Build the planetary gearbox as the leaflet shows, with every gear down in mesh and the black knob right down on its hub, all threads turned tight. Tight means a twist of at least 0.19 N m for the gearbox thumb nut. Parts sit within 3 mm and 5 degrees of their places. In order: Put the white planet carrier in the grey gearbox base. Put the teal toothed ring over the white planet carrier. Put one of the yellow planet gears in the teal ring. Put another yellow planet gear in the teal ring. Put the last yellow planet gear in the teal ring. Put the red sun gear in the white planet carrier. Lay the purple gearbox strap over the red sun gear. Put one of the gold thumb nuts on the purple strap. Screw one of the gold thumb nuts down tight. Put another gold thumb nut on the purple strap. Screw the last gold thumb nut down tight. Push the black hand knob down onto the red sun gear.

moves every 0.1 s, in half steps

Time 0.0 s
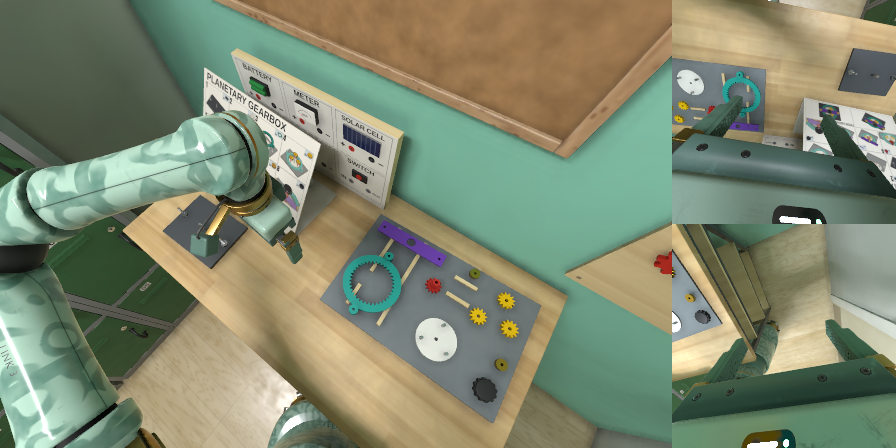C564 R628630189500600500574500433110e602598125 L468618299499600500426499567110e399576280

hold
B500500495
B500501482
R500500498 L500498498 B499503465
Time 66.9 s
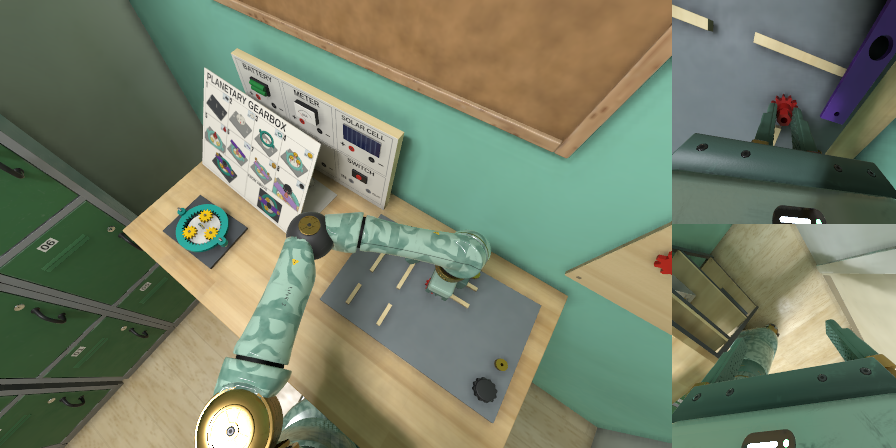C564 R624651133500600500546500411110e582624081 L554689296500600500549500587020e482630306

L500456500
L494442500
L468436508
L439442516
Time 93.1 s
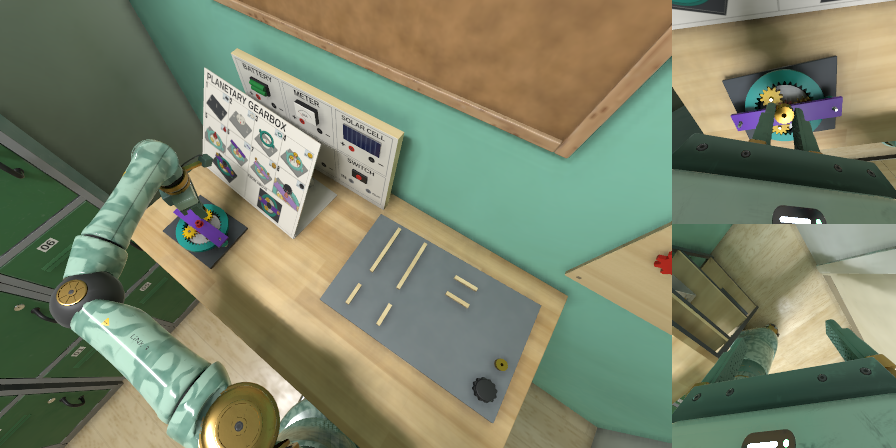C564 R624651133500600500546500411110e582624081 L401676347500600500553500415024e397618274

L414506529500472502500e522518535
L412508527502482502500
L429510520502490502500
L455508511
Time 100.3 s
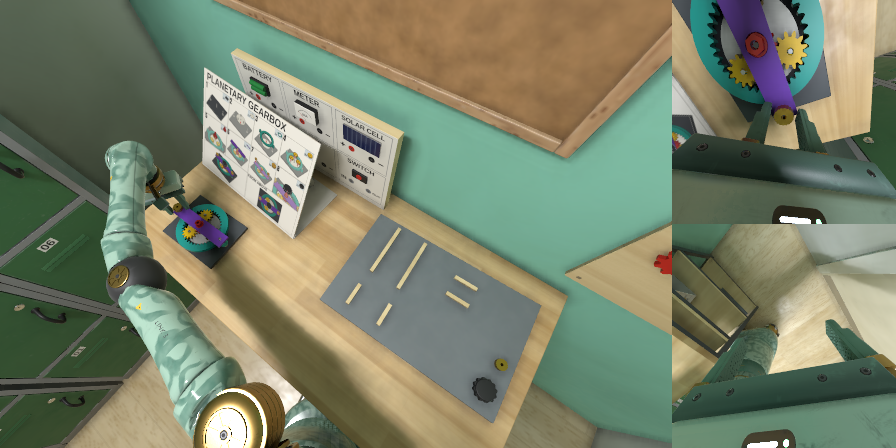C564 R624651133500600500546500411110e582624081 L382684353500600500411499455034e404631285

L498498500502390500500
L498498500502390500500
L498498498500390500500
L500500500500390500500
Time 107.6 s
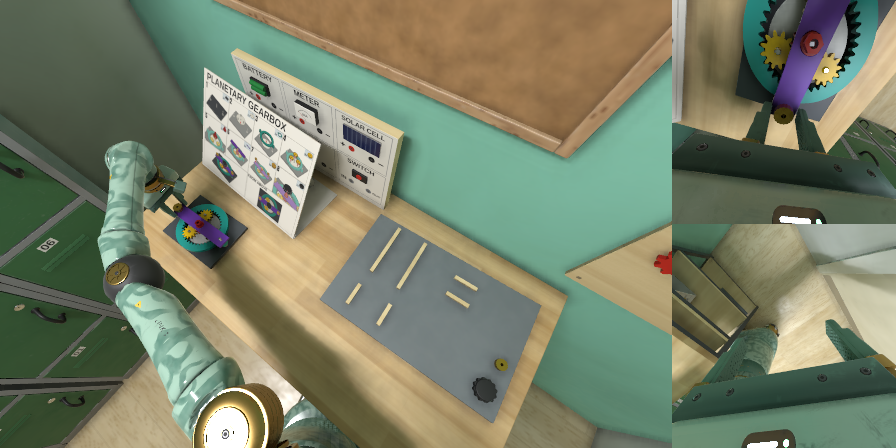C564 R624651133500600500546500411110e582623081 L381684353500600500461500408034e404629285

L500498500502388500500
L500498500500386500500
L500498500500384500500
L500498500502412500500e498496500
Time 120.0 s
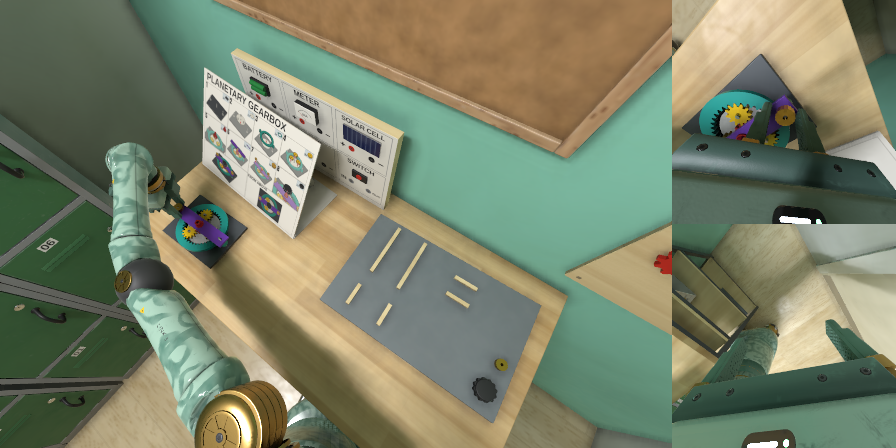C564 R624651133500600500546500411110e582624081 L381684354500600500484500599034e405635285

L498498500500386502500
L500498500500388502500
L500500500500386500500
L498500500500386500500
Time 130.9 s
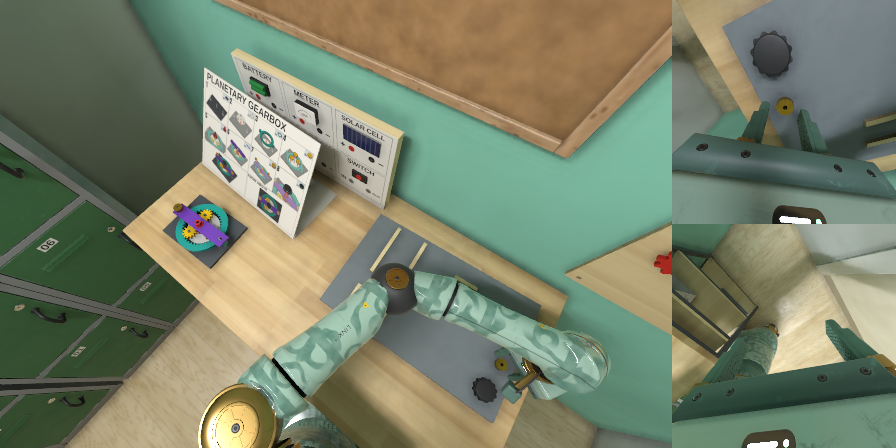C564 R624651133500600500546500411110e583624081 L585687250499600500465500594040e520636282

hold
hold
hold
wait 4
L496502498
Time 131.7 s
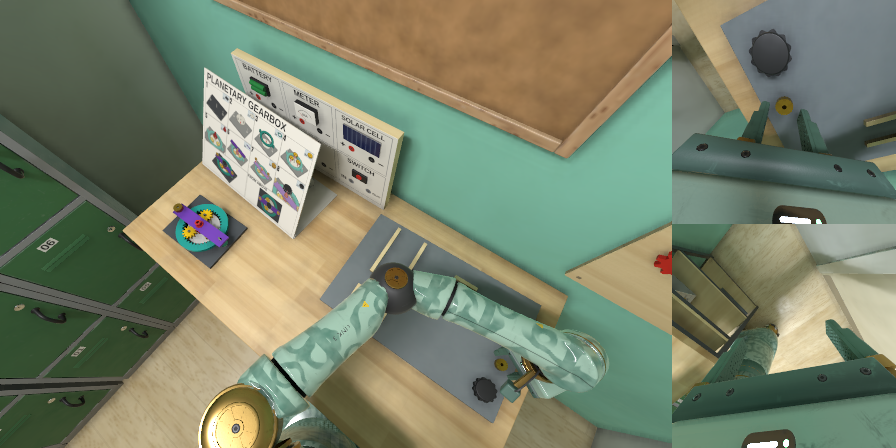C564 R624651133500600500546500411110e583624081 L585687251500600500465500594040e520637282

L494506498
L494520498
L496528500
L498522500
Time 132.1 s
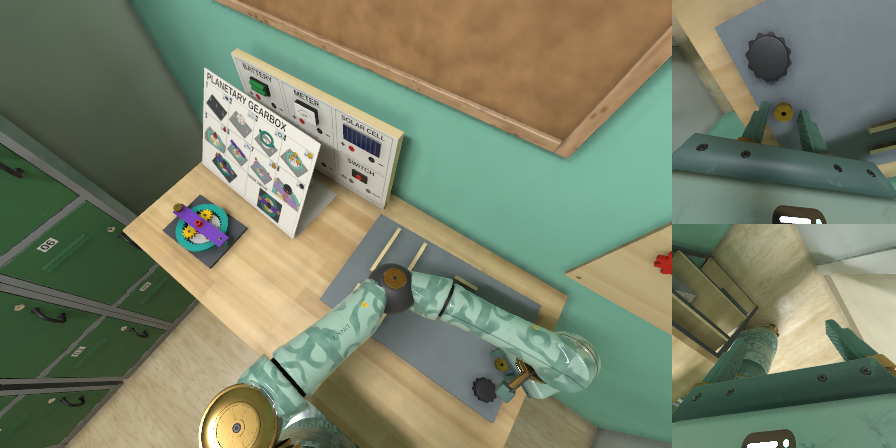C564 R624651133500600500546500411110e583624081 L585691250500600500465500594040e519639282

hold
hold
L500498498502500500467
hold
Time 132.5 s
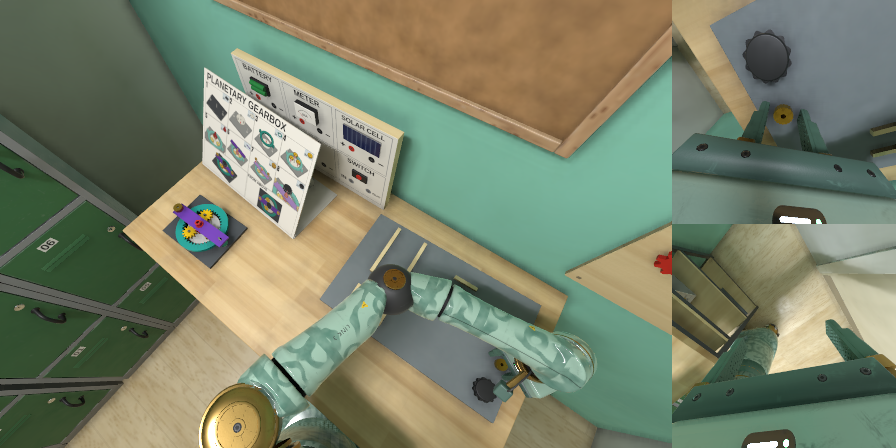C564 R624651133500600500546500411110e583624081 L585692250500600500465500594032e520640282

hold
L498498500
hold
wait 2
L498490500
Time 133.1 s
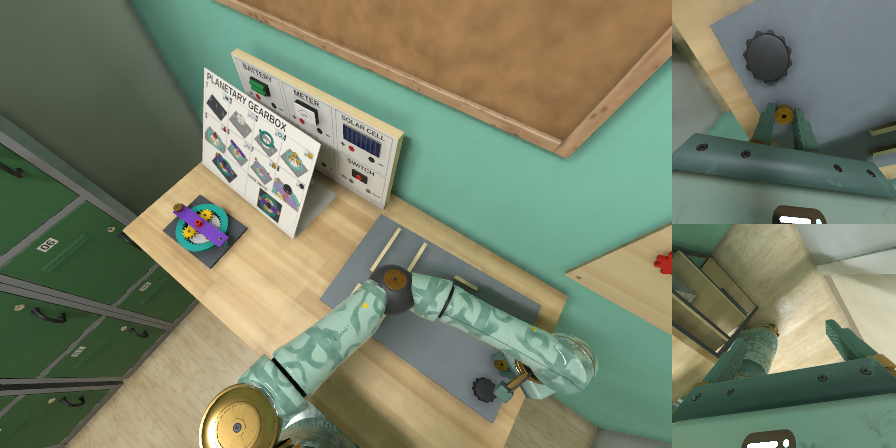C564 R624651133500600500546500411110e583624081 L585692250500600500465499594024e520639282

L500476500
L500456500
L494442502500498500500
L471436518498486500500
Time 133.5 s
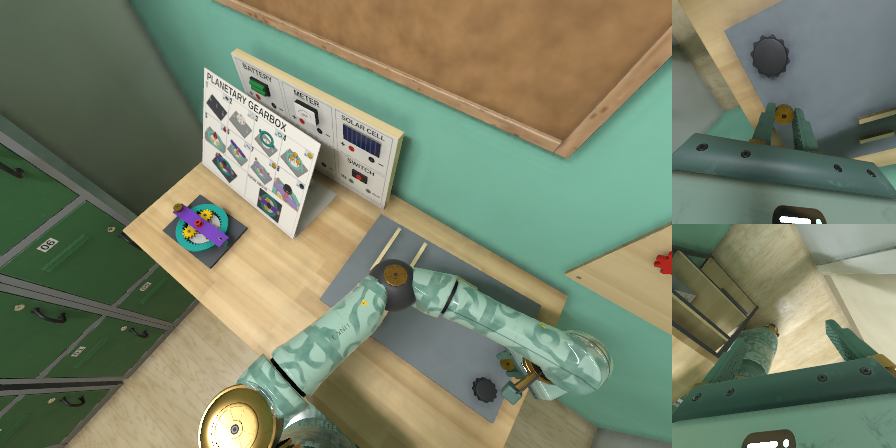C564 R624652133500600500546500411110e583624081 L584683251500600501464499593024e520634283

L442440536498470500500
L417462551500458500500
L405486558500452500500
L400498562500448502500
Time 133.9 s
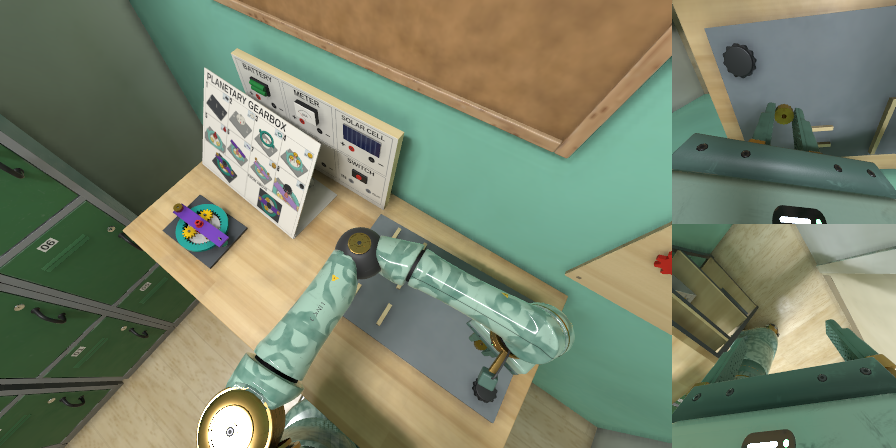C564 R624652133500600500546500411110e583624081 L566676262501600500437500578024e506627295

L398498562498448502500e395492558
L398498562498448502500e395496548
L396500562500448502500
L396500562500448502500
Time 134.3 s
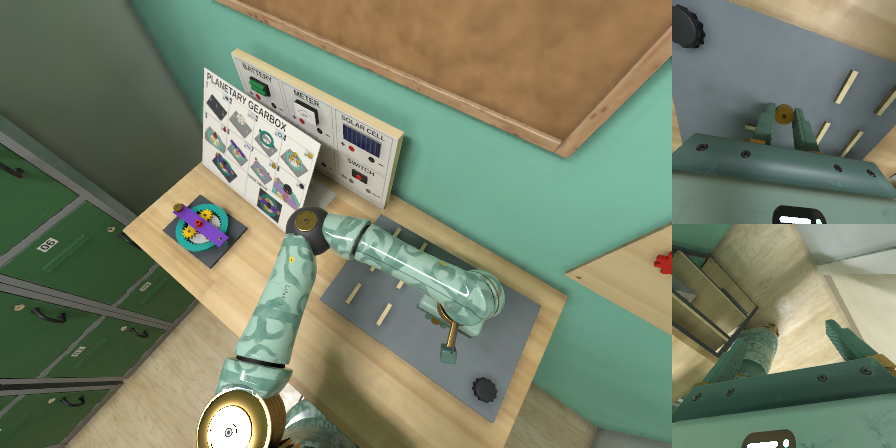C564 R624652133500600500546500411110e583624081 L545676275501600500413501550024e483625306

L396500562500448502500
L396500562500448502500
L396498564500448502500
L396498564500448502500
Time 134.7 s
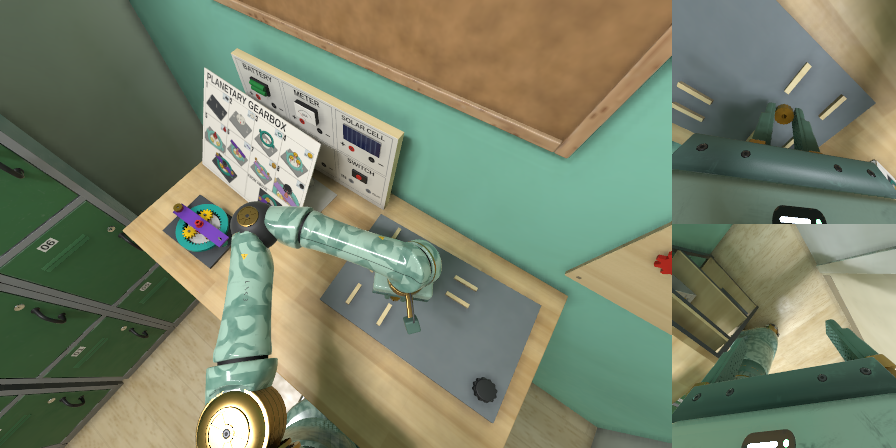C564 R624651133500600500546500411110e583624081 L524676288501600500401501515024e457625309

L396500562500448502500
L396500562500448502500
L396500562500448502500
L396500562500448502500
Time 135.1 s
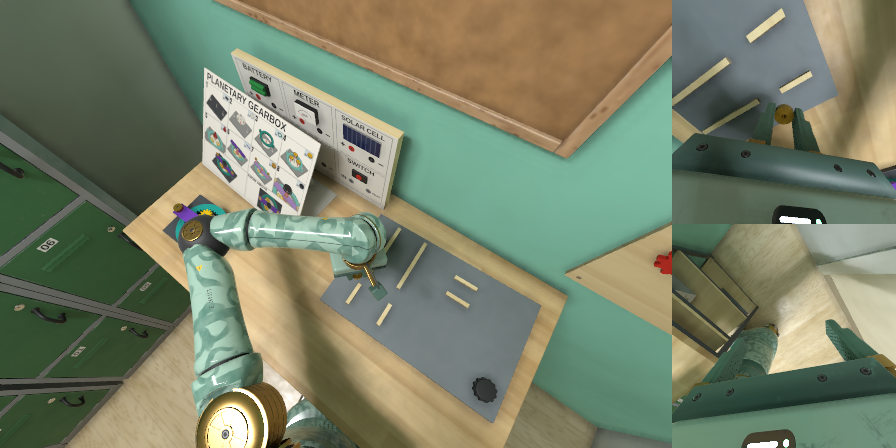C564 R624651133500600500546500411110e583624081 L503676301501600500403500477024e433628304

L395500560500448502500
L395500556500448502500
L395500552502446502500
L395500546502446502500e429516446
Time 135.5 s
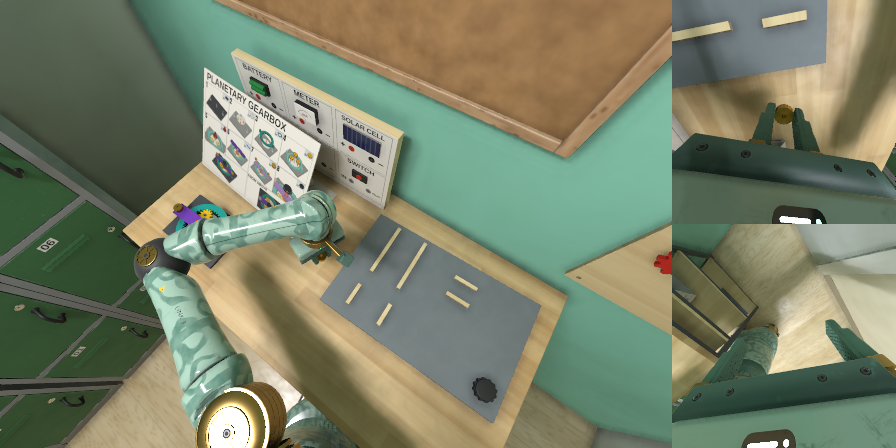C564 R624651133500600500546500411110e583624081 L482676312500600500418500442024e414630294

L396498542500448502500
L398500536500448500500
L400500530500448502500e444484443
L399498524500448502500e448466441
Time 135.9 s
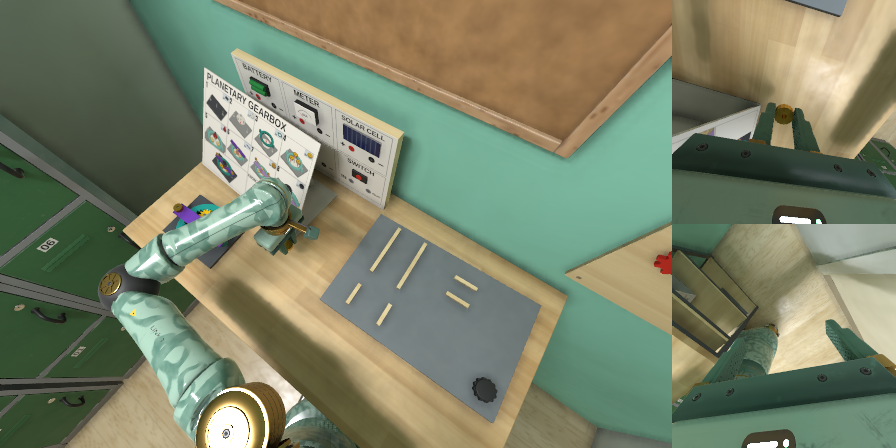C564 R624651133500600500546500411110e582624081 L461676319500600499445500416024e402631282

L399498520500448502500e456456443
L401498516502448500500e462452440
L401498514502448502500e469458444
L399498512502448502500
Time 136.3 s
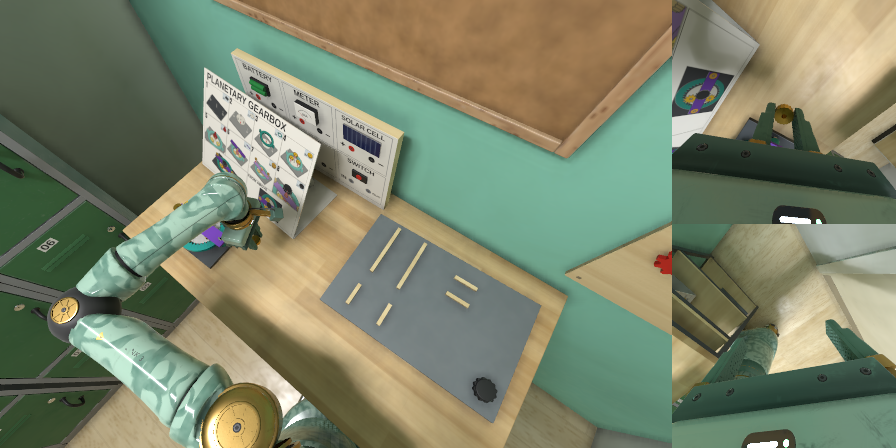C564 R624651133500600500546500411110e583624081 L440676323500600500481500402024e393622269

L399500514502452500500
L397504520500464500500e482502465
L401508526500476500500e489514481
L425510525500488502500e496514492
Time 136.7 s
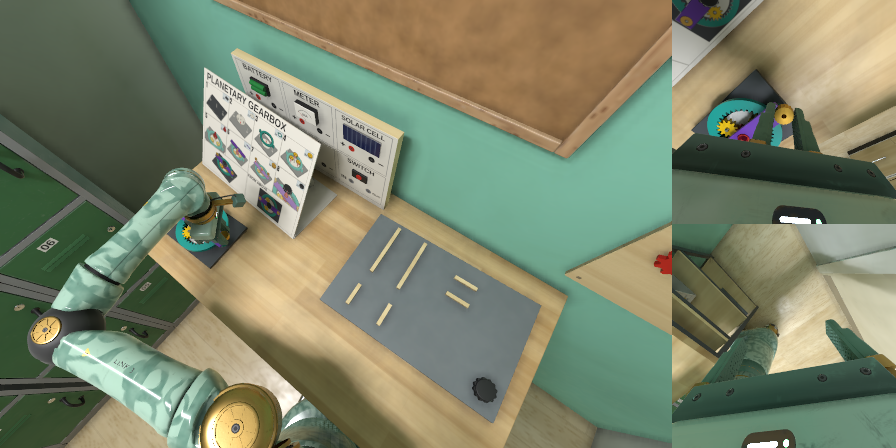C564 R624651133500600500546500411110e582624081 L420678328501600500505500400024e390622262

L453508519e500512500
L479504509
hold
hold
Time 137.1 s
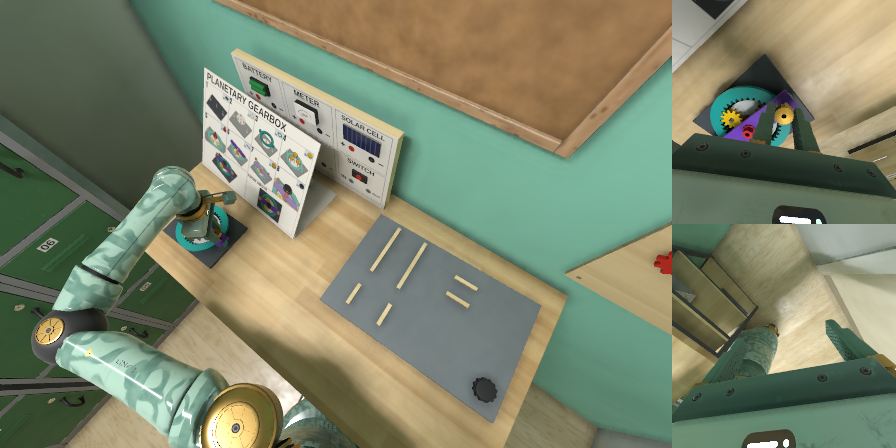C564 R624651133500600500546500411110e583624081 L415679329500600500505500400024e390623262

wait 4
L502498500
hold
hold
hold
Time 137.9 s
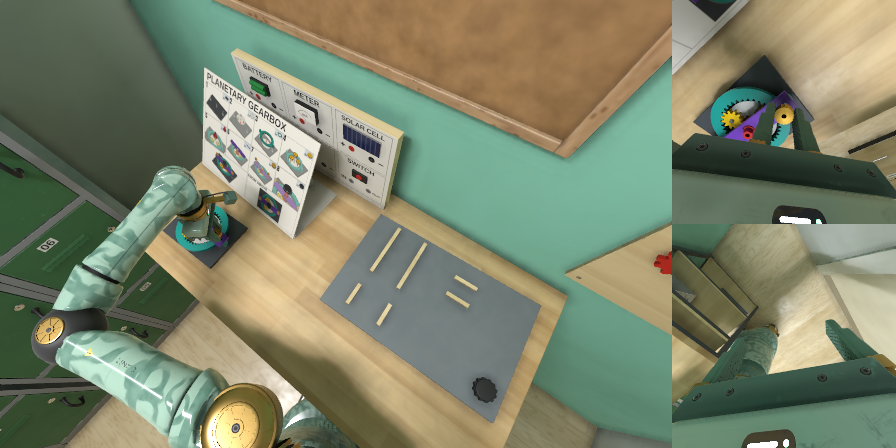C564 R624651133500600500546500411110e583624081 L416678329500600500505500400024e390623262

L498506498
L498514496
L498516496
L500516498
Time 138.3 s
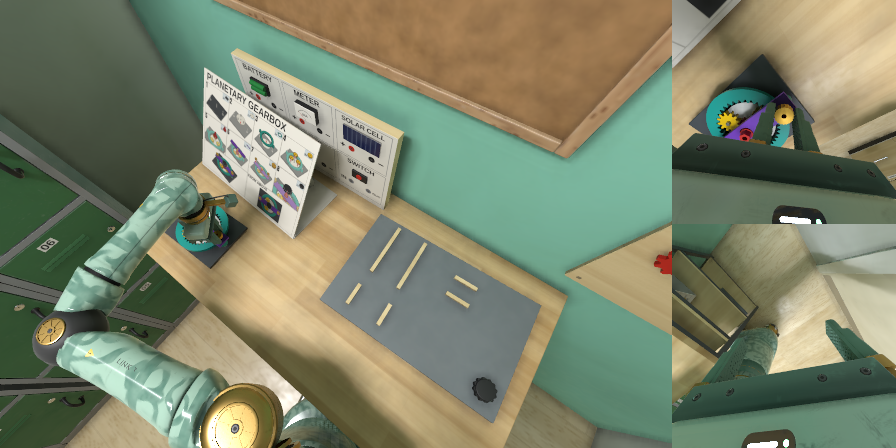C564 R624651133500600500546500411110e583624081 L416681329500600500505500400024e389624261

L500514500
L500516500
hold
hold
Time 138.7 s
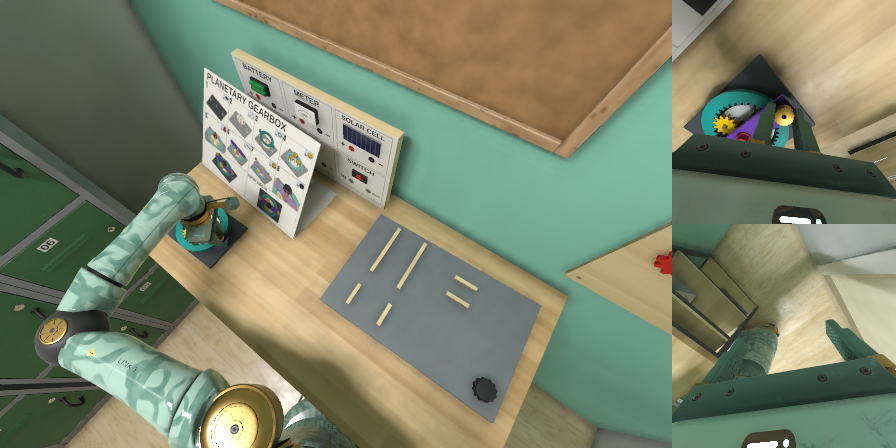C564 R624651133500600500546500411110e583624081 L416683329500600499505499400025e389625261

hold
hold
L500500502
L500502502
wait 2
L500502502500546500500e498524498
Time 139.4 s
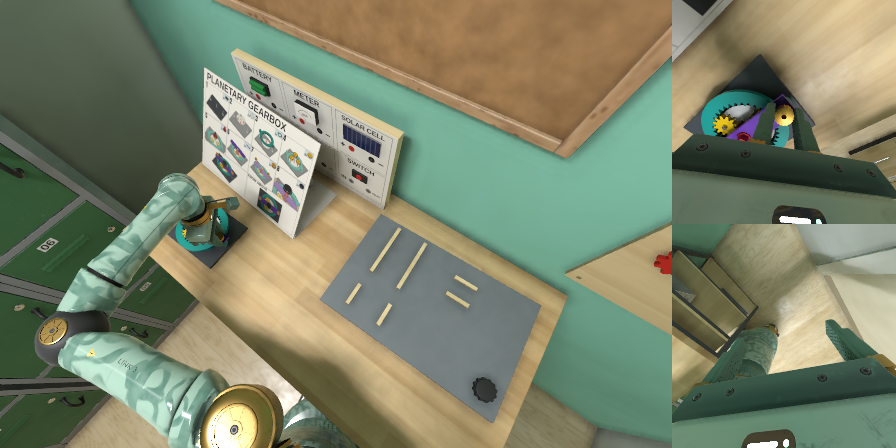C564 R624651133500600500546500411110e583624081 L416684329500600500502500400024e389625261

L500502500500592500500e498542498
L500502500500612498500e500548500
L500502500498614498500e504548504
L500502502498614500500
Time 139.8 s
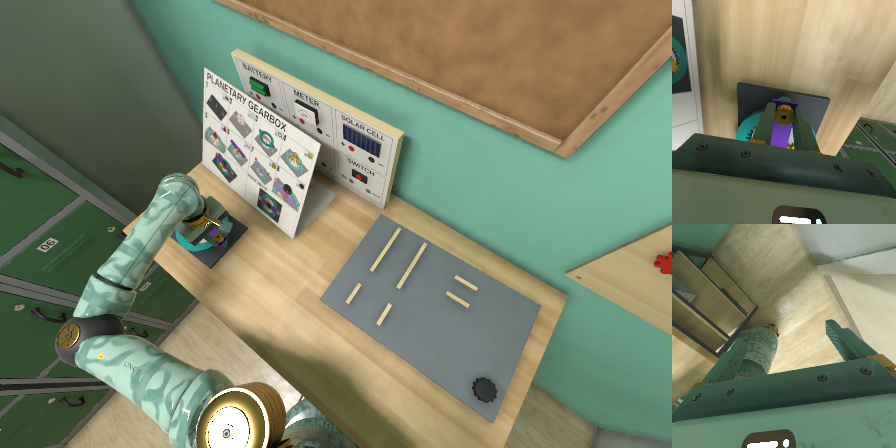C564 R624651133500600500546500411110e583624081 L415683329500600500430500429024e389634261

L502502502500614500500e506542504
L502502500500616498500e508546506
L502504500500616498500
L502504500500616498500e512546507
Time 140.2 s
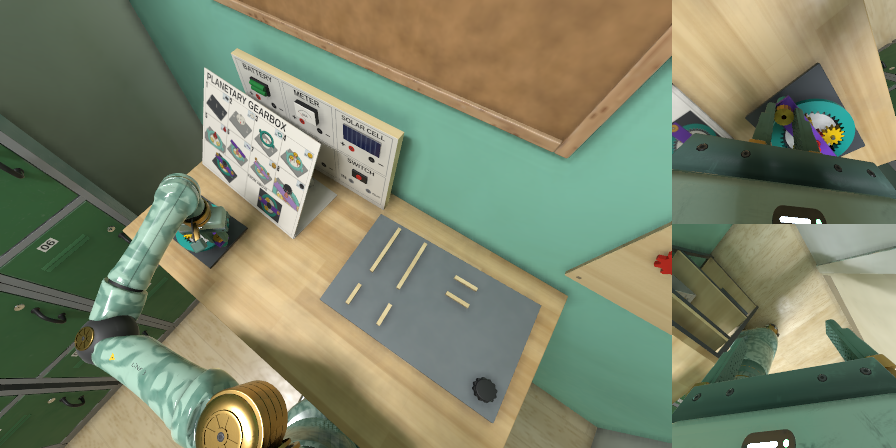C564 R624651133500600500546500411110e583624081 L415683329500600500400500494024e391642262

L502504500500614498500
L502504500500614498500
L502504500500614498500e506518504
L502504500500614498500e502504502
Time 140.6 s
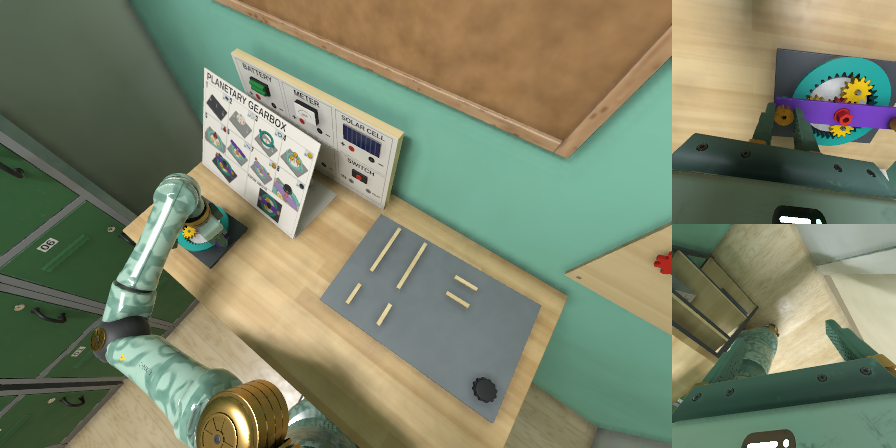C564 R624651133500600500546500411110e583624081 L415683329500600500435500576024e392648263

L502504500500616498500
L502504500500616500500e500502500
L504504500500614500500
L504504500498614498500e500500500
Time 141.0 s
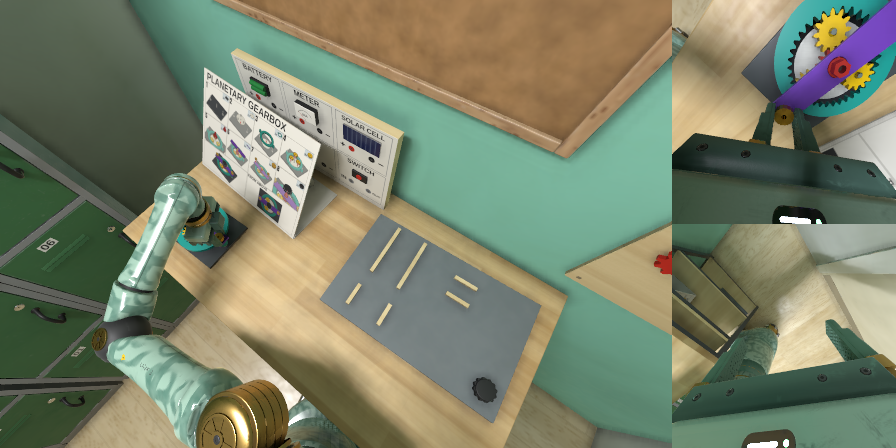C564 R624652133500600500546500411110e583624081 L415683329499600501501499600024e393649263

L502504500498616498500e500500500
L500502500500614498500e500500500
L500502500500614498500e500504498
L500502502500616498500e500500500
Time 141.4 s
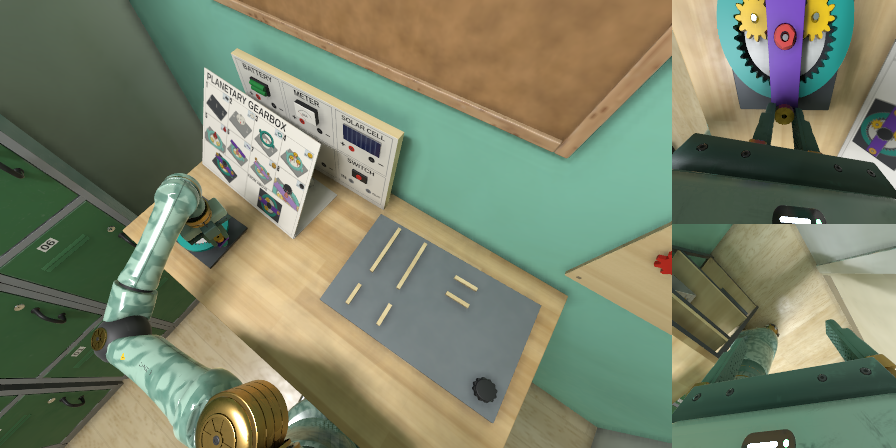C564 R624651133500600500546500411110e583624081 L415684329500600500581500558024e393649263

L500502502500616498500e502504502
L502502502500614498500e500504498
L502502502500614498500e500500500
L502502502500614498500e500500500
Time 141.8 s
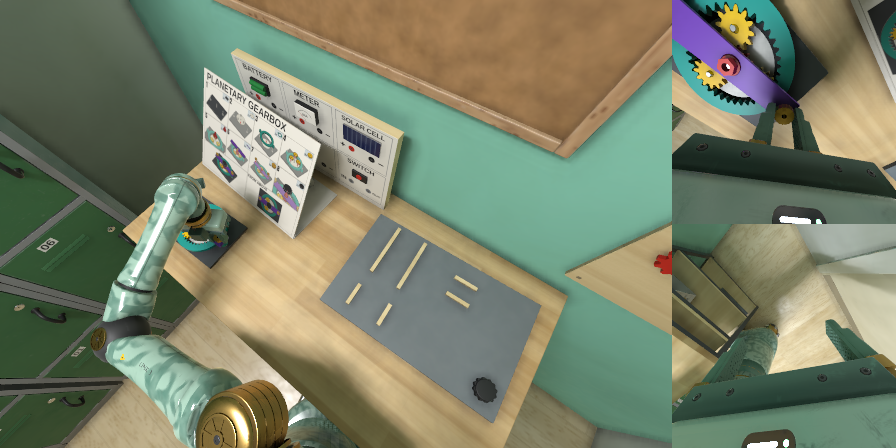C564 R624651133500600500546500411110e583624081 L415684329499600500598501480024e392648263

L502502502500608498500
L502502502500570498500
L504502502500528498500
hold
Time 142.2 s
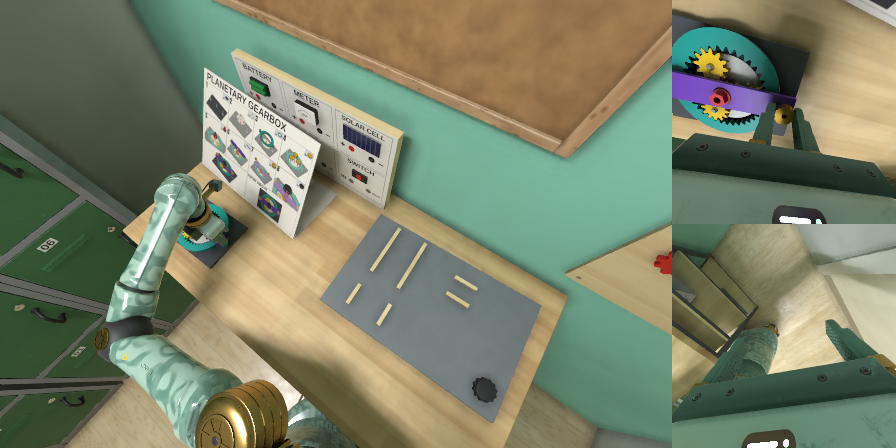C564 R624651133500600500546500411110e582624081 L415684329499600500582501442024e393650263

hold
L504502502500500498510
hold
hold
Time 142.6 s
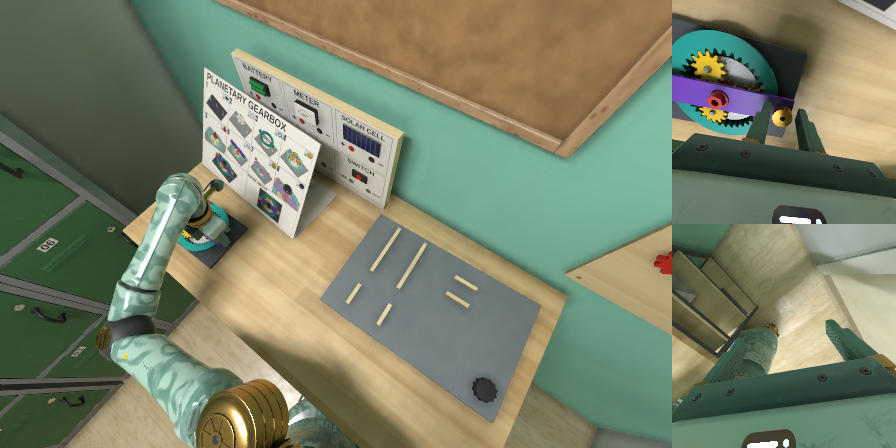C564 R624651133500600500545500411110e582624081 L416684329500600500581500442034e393650263

hold
L498500498500492500500
L498500500500456500500
L500498500500418500500
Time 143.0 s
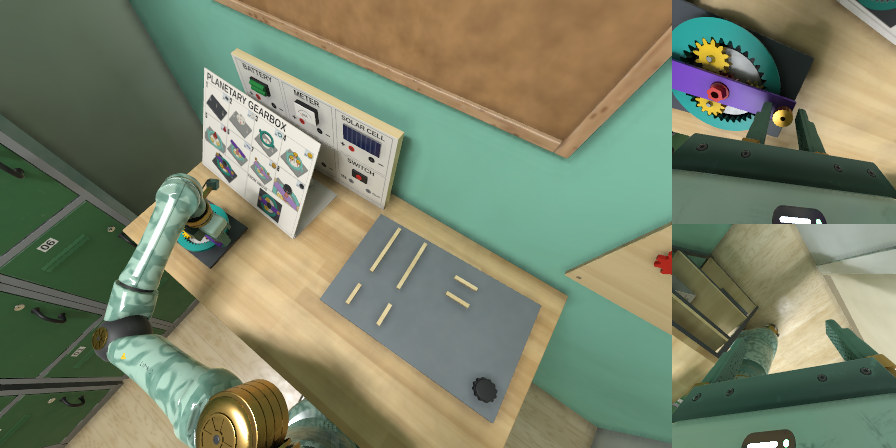C564 R624651133500600500546500411110e582624081 L416684329500600500588500453034e393649263

L500498500500398500500e488460495
L498498500502394502500
L498498500502392502500e492464496
L498498500500394500500
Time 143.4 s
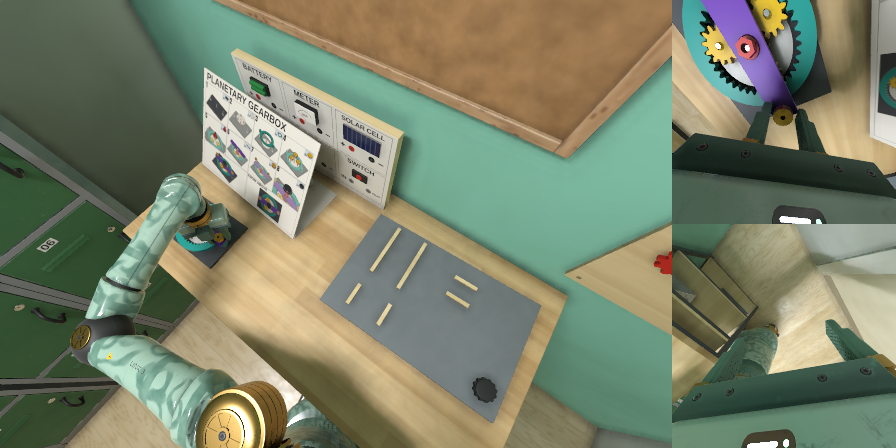C564 R624651133500600500546500411110e583624081 L416684329500600500593500536034e390640262

L498498500500394500500e494464496
L498498500502394500500
L500498500502394500500e496462496
L500498500500394500500
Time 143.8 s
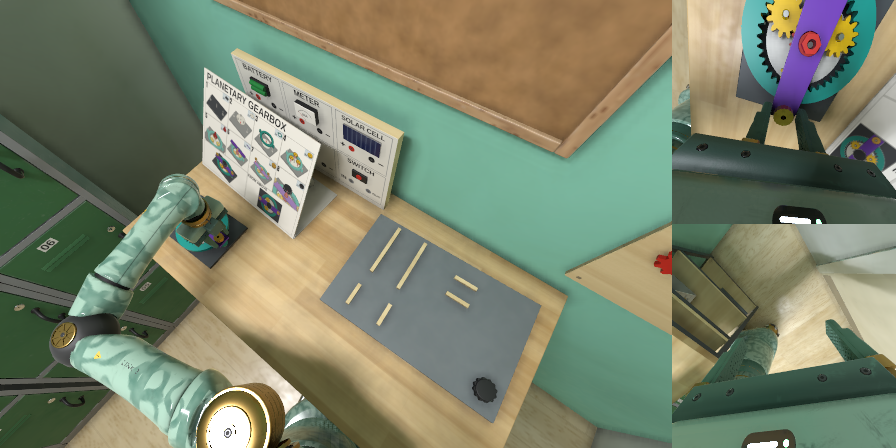C564 R624651133500600500546500411110e582624081 L416684329500600500541500591034e389632261

L500498500500394500500e500462500
L498498500500394500500
L498498500500394500500e502462500
L498498500500394500500
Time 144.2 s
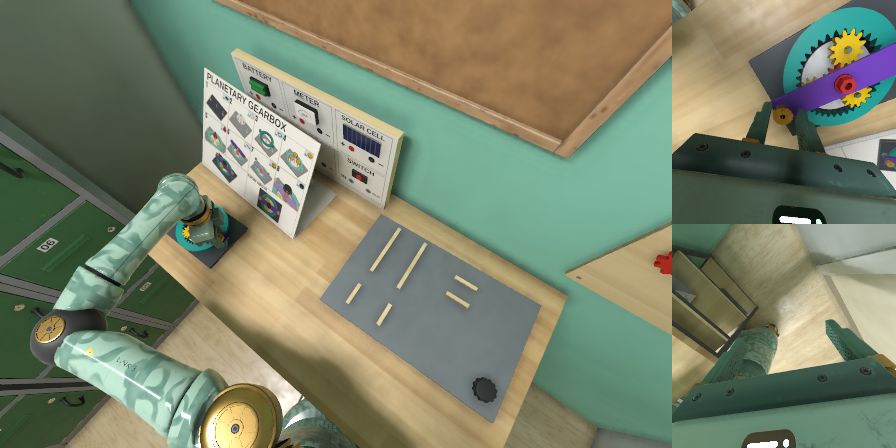C564 R624651133500600500546500411110e582624081 L415684329500600500465500594034e389623262

L500500500502394500500e506462502
L500498500502394500500
L500498500502394500500e508462504
L498498500500394500500
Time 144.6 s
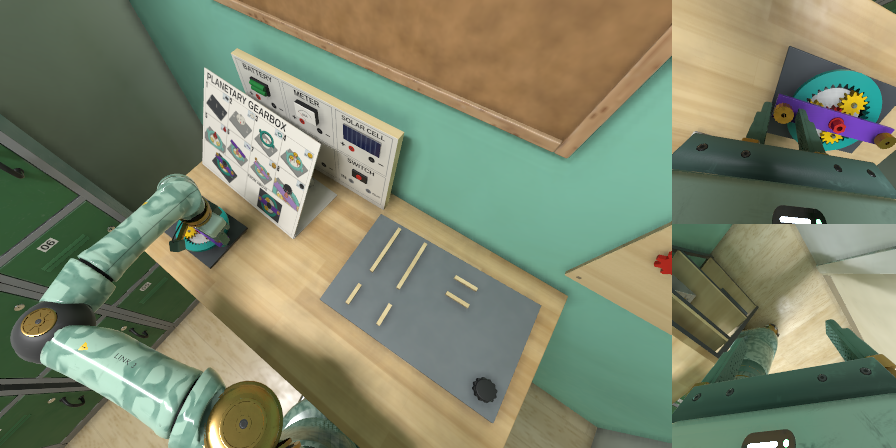C564 R624651133500600500546500411110e583624081 L416684329500600500409500542034e391614262

L498500500500394500500e512462507
L500498502502394500500
L500498502502394500500
L498498500502394498500e518460507
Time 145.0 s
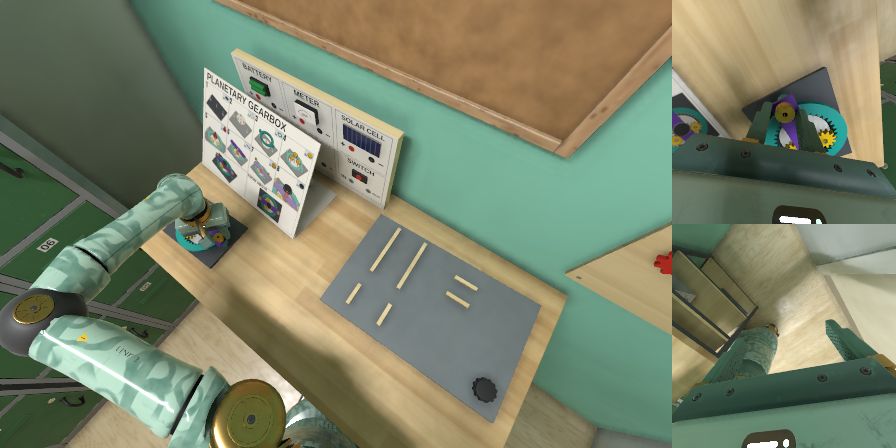C564 R624651133500600500546500411110e583624081 L415684329499600500406499467034e394605264

L500498500502394498500
L500498500502394498500e521462509
L500498500502394500500
L498498500502402500500
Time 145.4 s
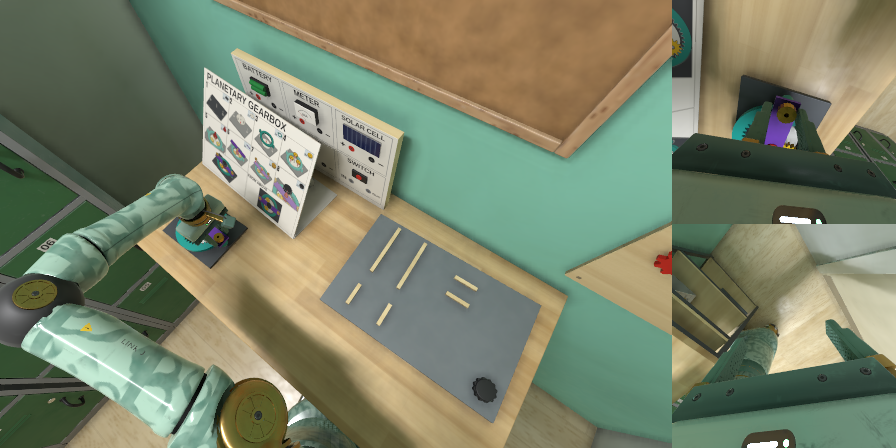C564 R624651133500600500546500411110e582624081 L415684329500600500456500410034e399597266

L500498500500438500500e516480507
L500498500500476498500
hold
L498500500500500500473
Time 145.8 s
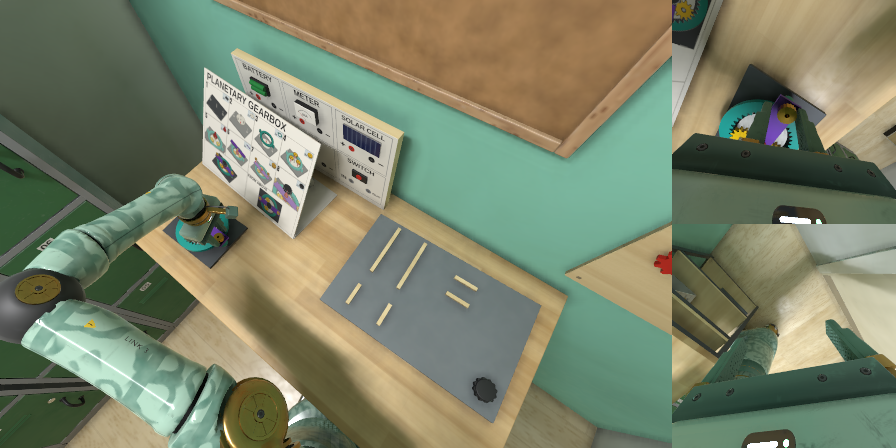C564 R624651133500600500546500411110e583624081 L415684329500600500474500403033e401594267

hold
hold
hold
L502500504502508500500
L502500502502546500500
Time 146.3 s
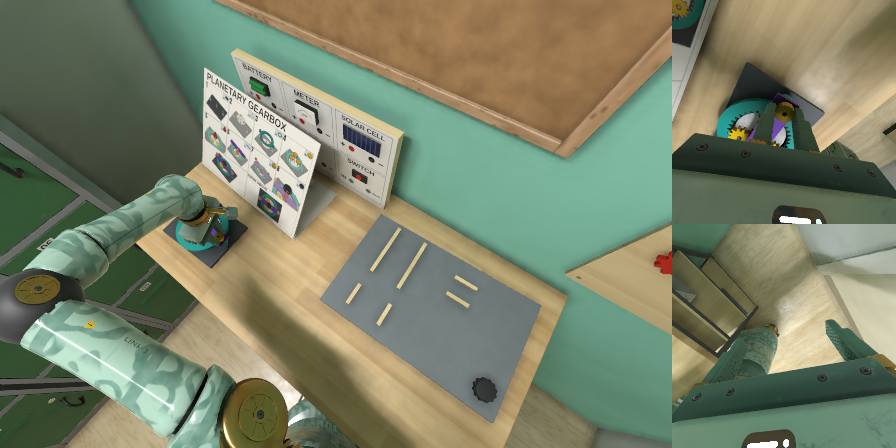C564 R624651133500600500546500411110e583624081 L415684328500600499473499404024e401594267

L502500502500588500500
L502500502498610500500e469546488
L502500500498614500500
L502500500498614498500
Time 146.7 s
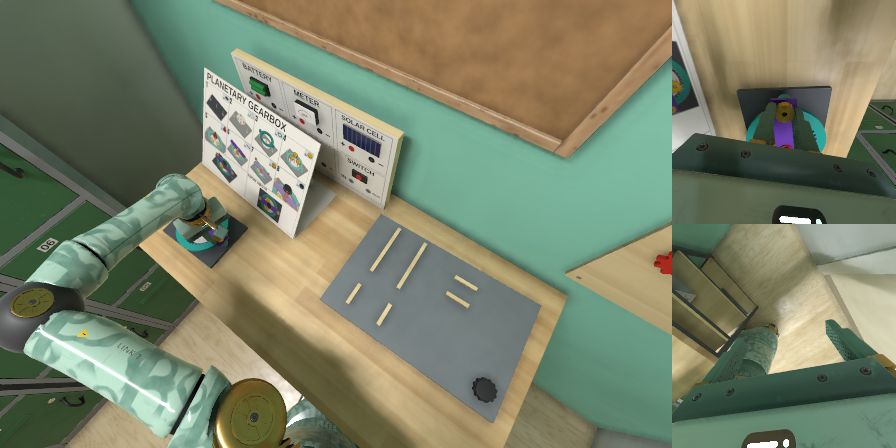C564 R624651133500600500546500411110e582624081 L415684329499600500416500445024e396602264

L502502498498614500500e479546491
L500502498498616500500
L500502496498614500500e481548491
L498502496498614500500
